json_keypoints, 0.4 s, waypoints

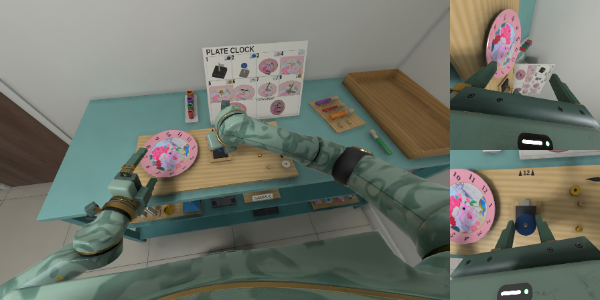R 480 -48 102, 44 9 -90, 22 -97 1, 43. L 395 181 140, 93 -23 -30, 29 -7 95, 110. Base. Head -8 56. Camera 130 -10 582, 56 -8 -83, -14 -99 0
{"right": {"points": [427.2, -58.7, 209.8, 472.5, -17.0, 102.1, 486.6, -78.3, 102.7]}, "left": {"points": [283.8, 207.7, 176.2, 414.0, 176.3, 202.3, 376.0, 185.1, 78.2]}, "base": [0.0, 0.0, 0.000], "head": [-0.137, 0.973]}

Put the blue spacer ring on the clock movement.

{"right": {"points": [447.5, -53.0, 189.0, 493.9, -14.9, 81.6, 506.3, -68.6, 82.0]}, "left": {"points": [284.0, 207.8, 176.1, 414.3, 176.3, 202.1, 376.3, 185.1, 78.1]}, "base": [0.0, -0.1, 0.000]}
